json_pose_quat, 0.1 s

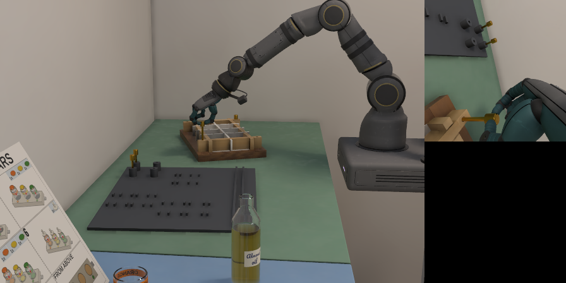R 598 -70 948, 15 -33 -93, 92 39 1, 4, tips 15 27 90, 15 49 92, 5 38 53. Base. Camera 368 1724 1370, 11 -96 -25, -99 -11 -1
{"arm": {"position": [0.598, -0.070, 0.948], "rotation": [0.157, 0.545, 0.818, -0.096], "gripper": 0.004, "thumb": [0.015, 0.027, 0.090], "index": [0.015, 0.049, 0.092], "middle": [0.005, 0.038, 0.053]}, "base": [0.000, 0.000, 0.000]}

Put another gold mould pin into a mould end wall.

{"arm": {"position": [0.597, -0.069, 0.943], "gripper": 0.000, "thumb": [0.016, 0.030, 0.088], "index": [0.016, 0.045, 0.089]}}
